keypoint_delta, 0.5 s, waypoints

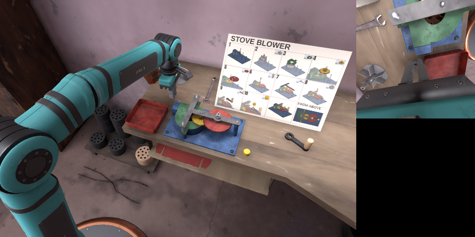R -73 697 700, 0 100 -1, -36 -1 -93, 12. Camera 1583, -6 77 63, 100 7 0

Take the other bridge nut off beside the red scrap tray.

R492574531496499490504500513
